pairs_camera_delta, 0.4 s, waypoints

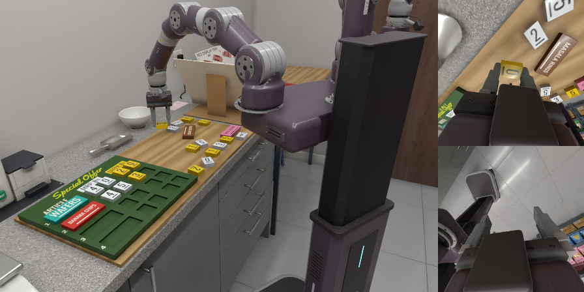R 612 -304 1206, 2 90 44, 85 -25 47, 94. L -228 -93 1328, 2 90 44, 98 -10 15, 45. Base. Camera 1493, -2 -90 -44

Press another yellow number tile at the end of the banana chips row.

R: position x=-1 y=+0 z=+0 | L: position x=-4 y=+30 z=-76 rotation rx=-1.2 ry=-36.5 rz=-18.2 grip=-10 | base forward=+0 left=+0 turn_left=+0.0
